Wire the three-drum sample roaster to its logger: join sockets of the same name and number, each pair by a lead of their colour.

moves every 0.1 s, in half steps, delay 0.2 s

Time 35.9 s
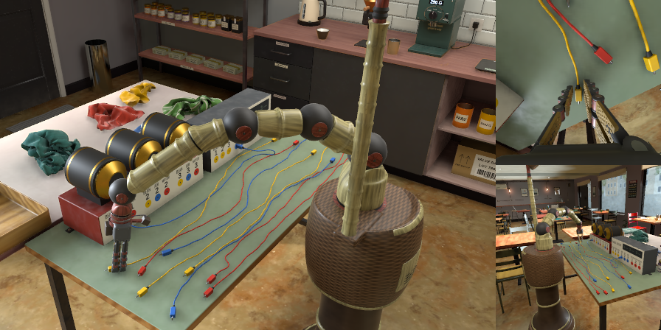C531 R391776555483598493538500407023e495658576

hold
R504498501500500500477
hold
hold
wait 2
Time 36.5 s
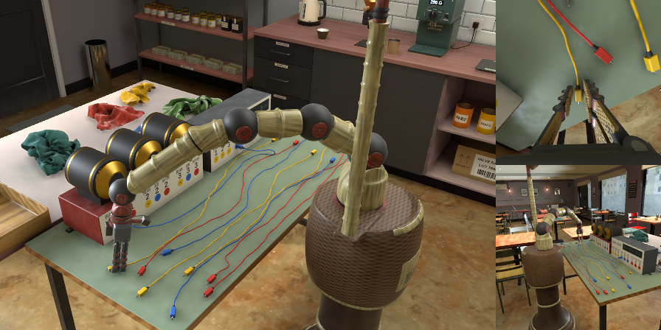C531 R391776555483598493538500408023e495658576

hold
R502496501
hold
hold
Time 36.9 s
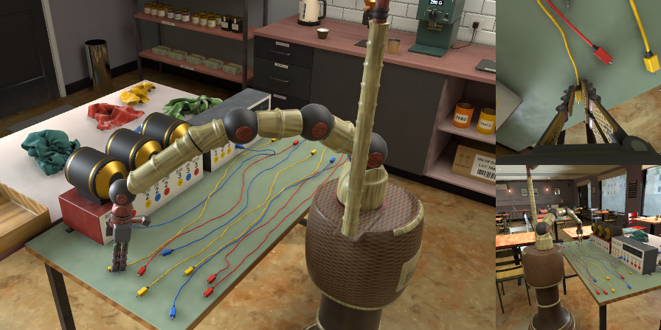C531 R392776555483598493538500407014e495659576

hold
hold
hold
R504480501
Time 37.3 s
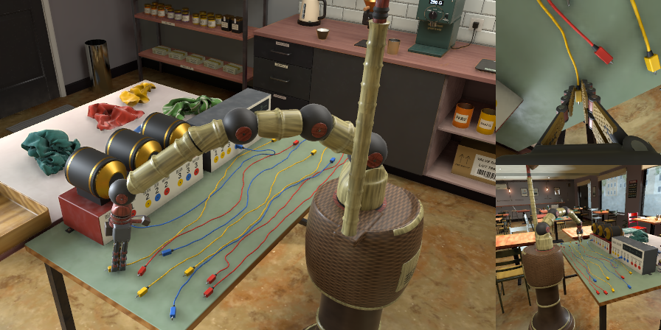C531 R391776555483598493538500408013e495659576

R503462502500502500500
R503440507500512500500
R505438513500520500500
R506448523500528500500
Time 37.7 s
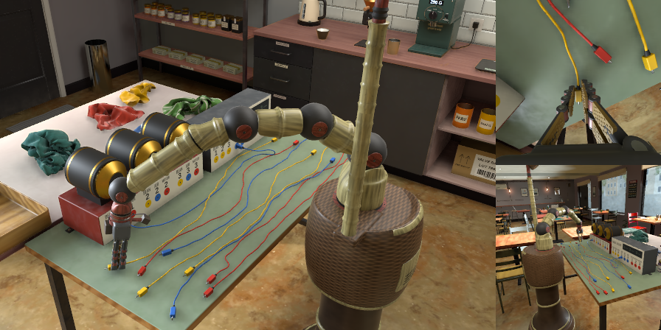C531 R391770556483598494535500406013e496654576

R505468532500534500500
R506480538500536500500
R506484541500536500500
R506482541502536501500
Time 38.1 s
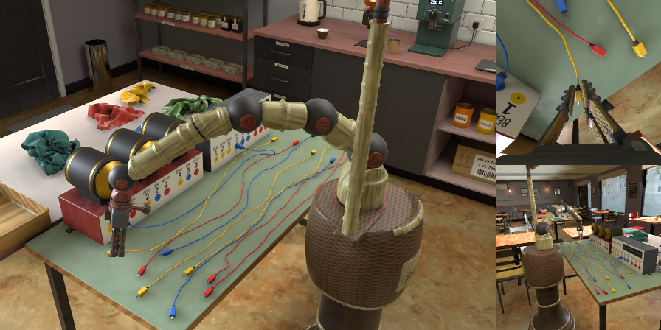C531 R392763562482598497513500401013e498648578

R506484541503536499500
R507484539500538500500
R506484541500538500500
R505484542500536500500
